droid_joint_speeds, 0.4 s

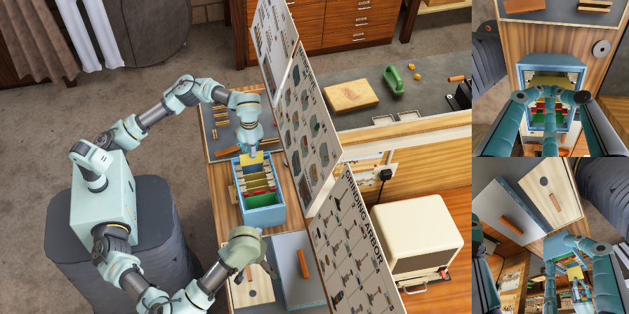R joints 129 56 -98 84 -100 122 54, 484 -322 229, 13 34 -93, -50 84 23, 101, tips 0 -109 130, 29 16 146, -29 17 147. L joints 116 15 -90 65 -116 132 39, 549 77 186, -1 -4 -100, 83 56 -3, 0, tips 0 7 146, 5 -2 144, -8 -5 146. Torso joints 234. Base. Camera 414 -936 1527, 5 60 -80, 98 -16 -7

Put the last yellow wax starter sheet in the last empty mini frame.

[0.00, 0.00, 0.00, 0.00, 0.00, 0.00, 0.00, 0.28, 0.000, 0.000, 0.000, 0.000, 0.000, 0.000, 0.000, 0.000, 0.000, -0.04, 0.01, 0.02, 0.05, -0.01, -0.03, 0.05, 0.91, 0.000, 0.000, 0.000, 0.000, 0.000, 0.000, 0.000, 0.000, 0.000, 0.000, 0.000, 0.000, 0.000]
